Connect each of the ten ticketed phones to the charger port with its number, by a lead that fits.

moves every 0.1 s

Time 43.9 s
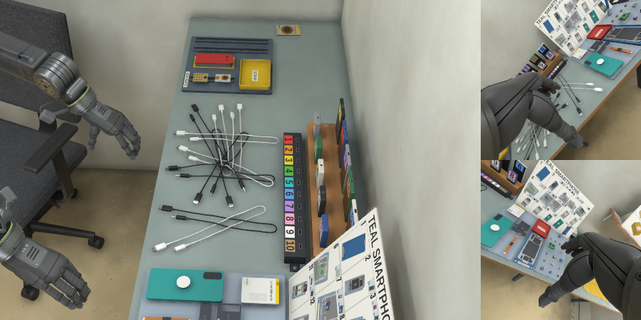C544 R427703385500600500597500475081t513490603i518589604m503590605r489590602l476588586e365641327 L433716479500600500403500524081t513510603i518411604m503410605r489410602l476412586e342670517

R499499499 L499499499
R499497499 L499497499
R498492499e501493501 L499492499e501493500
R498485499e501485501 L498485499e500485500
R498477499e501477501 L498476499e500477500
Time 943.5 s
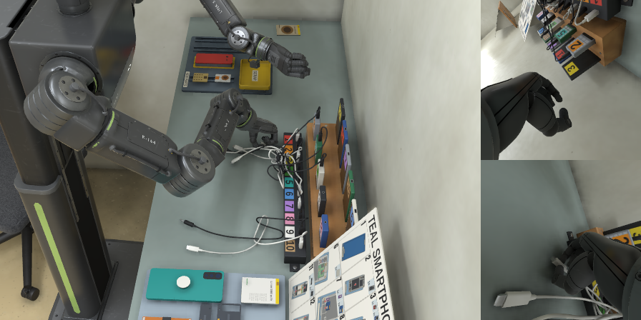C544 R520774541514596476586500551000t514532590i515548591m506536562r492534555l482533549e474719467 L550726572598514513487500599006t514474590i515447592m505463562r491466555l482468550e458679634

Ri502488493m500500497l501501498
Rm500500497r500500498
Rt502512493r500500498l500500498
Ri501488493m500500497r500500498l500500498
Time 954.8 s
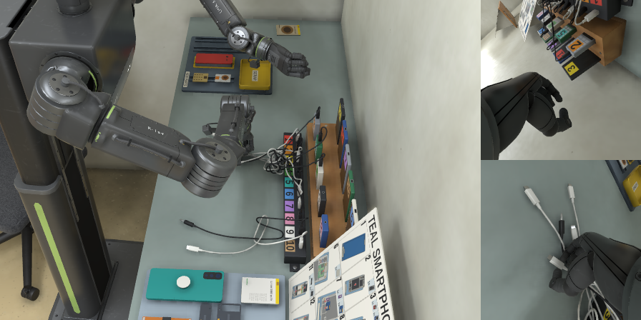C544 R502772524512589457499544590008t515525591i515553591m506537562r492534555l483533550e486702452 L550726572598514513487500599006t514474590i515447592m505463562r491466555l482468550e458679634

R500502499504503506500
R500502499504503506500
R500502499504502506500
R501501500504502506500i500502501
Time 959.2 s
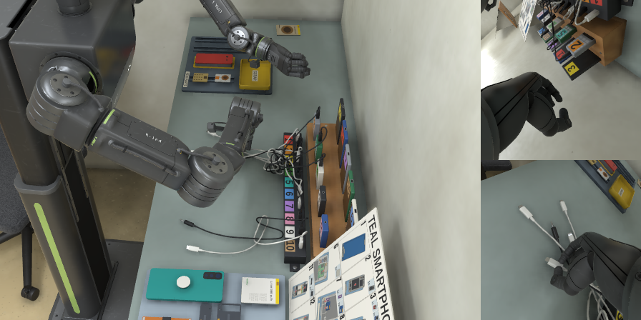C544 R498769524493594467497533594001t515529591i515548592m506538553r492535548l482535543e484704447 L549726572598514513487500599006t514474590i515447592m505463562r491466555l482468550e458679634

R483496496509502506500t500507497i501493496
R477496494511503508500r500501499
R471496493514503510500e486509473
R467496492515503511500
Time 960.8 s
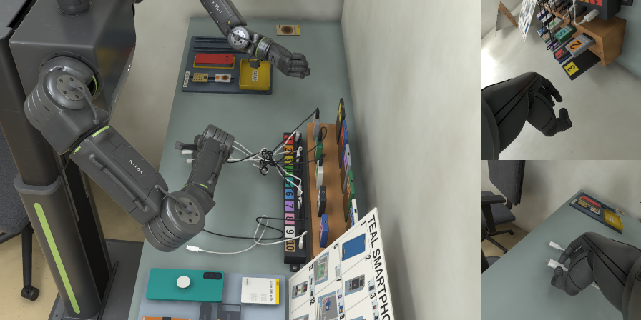C544 R472767521469595500501500600001t514529591i515548592m506538552r491536547l482535543e470713427 L550726572598514513487500599006t514474590i515447592m505463562r491466555l482468550e458679634

hold
hold
hold
hold
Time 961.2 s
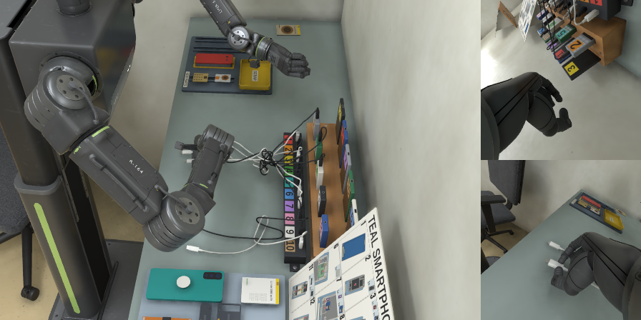C544 R472767521469595500501500600001t514529591i515548593m506538552r491536547l482535543e470713427 L550726572598514513487500599006t514474590i515447592m505463562r491466555l482468550e458679634

hold
R492500499
R485500499
R476500499
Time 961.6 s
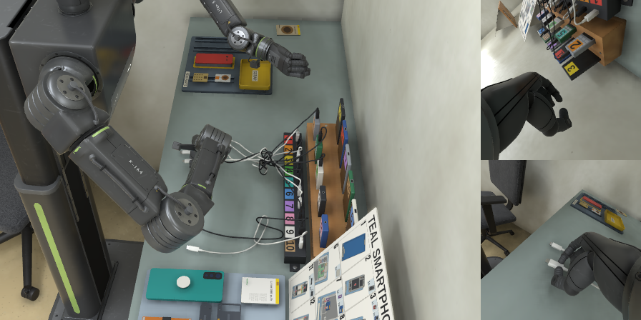C544 R471767521469595500501500600001t514529591i515548593m506538552r491536547l482535543e470713427 L550726572598514513487500599006t514474590i515447592m505463562r491466555l482468550e458679634

R471500498
R470500498
R472500498
R480500499
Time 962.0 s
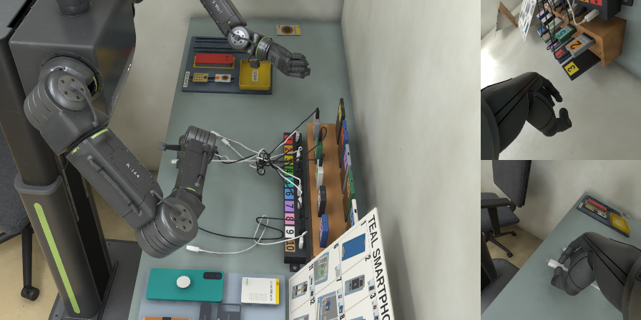C544 R461767521469595500501500600001t514529591i515548593m506538552r491536547l482535543e467715425 L550726572598514513487500599006t514474590i515447592m505463562r491466555l482468550e458679634

hold
hold
R497500499
hold
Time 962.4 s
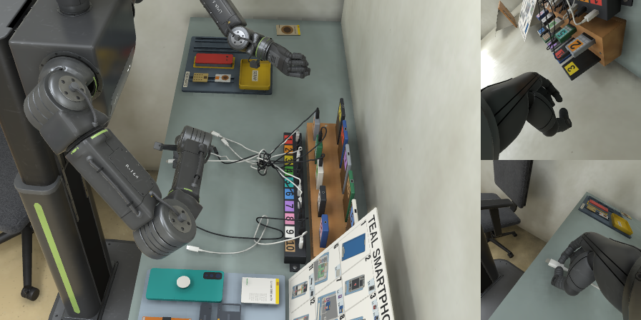C544 R460767521469595500501500600001t514529591i515548593m506538552r491536547l482535543e466715424 L550726572598514513487500599006t514474590i515447592m505463562r491466555l482468550e458679634

hold
R505504499t503513493i502487492
R513507499t503512494i502488493
R522511498i502489493
R525512498t502511494
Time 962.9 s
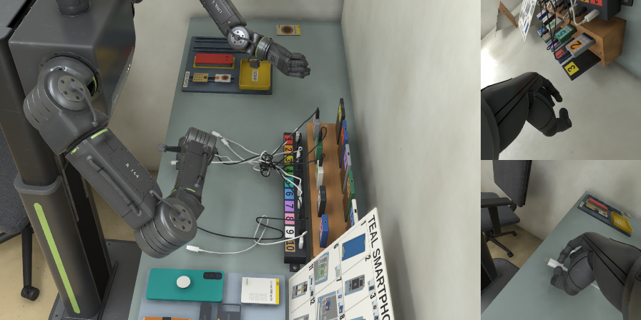C544 R463769521469595500501500600001t515529591i516548593m506538552r491536547l482535543e467715425 L549726572598514513487500599006t514474590i515447592m505463562r491466555l482468550e458679634

R522513498
R515513499t502511494i502490494
R508512499
R503510499t501508496i502493496
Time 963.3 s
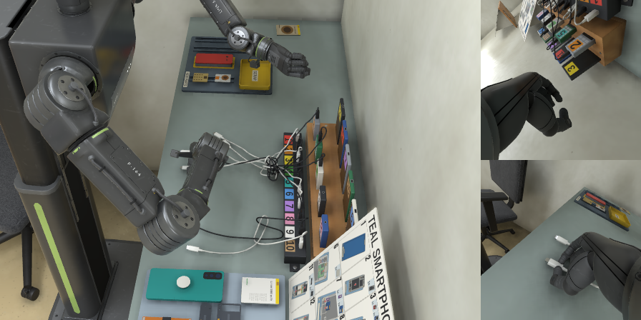C544 R469773521469595500501500600001t516529591i515548593m506538552r491536547l482535543e468715427 L550726572598514513487500599006t514474590i515447592m505463562r491466555l482468550e458679634

R501506499t500503499i500497499
Rt500499500i500501500
Ri499502500
R499501499t500498500i500503500
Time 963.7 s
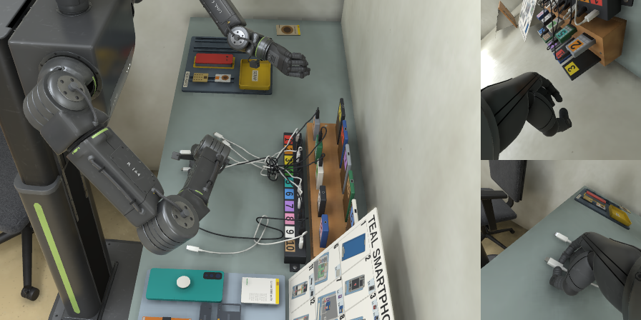C544 R470775520469595500501500600003t516528591i515548592m506538552r491536547l482535543e468716427 L549726572598514513487500599006t514474590i515447592m505463562r491466555l482468550e458679634

Rt500497500i500503500
Rt499494500i499507500m500500502r500499501l500500501
Rt498494500i499507500m500499505
Rt498494500i499507500m500499507r500498505l501498504
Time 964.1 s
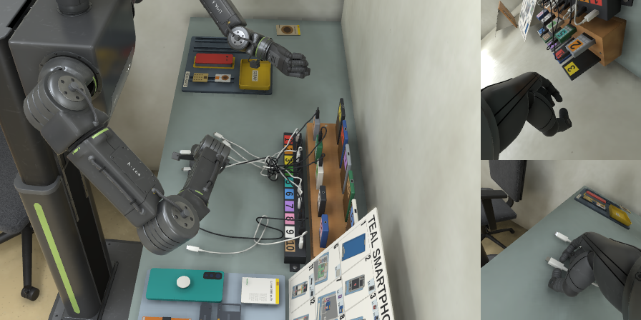C544 R470775520469595500501500600009t516524590i515554591m506537554r491535547l481535543e468716427 L550726572598514513487500599006t514474590i515447592m505463562r491466555l482468550e458679634

Rt498496500m500499506r500499504l501498505
Rt499500500i500501500m499500506r500499507l501498506
Rt499502500i500498500m499500503
Rt500505499i501495499m499500500r500500501l500500501
